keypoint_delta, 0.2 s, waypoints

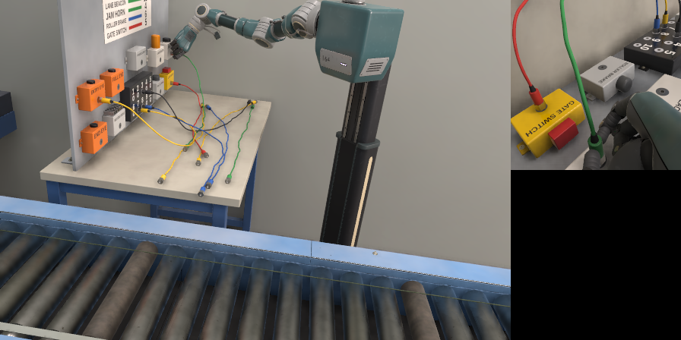R -323 436 2037, -67 62 40, -9 47 -88, 2, tips 21 37 106, 18 62 108, 6 45 62, -10 43 56, -22 42 51. Base. Camera 1486, 4 43 90, 100 -9 0

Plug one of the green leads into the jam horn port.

R498499500498501496499497504t500526478i507468476m500500499r500500500l501500500 B500500500
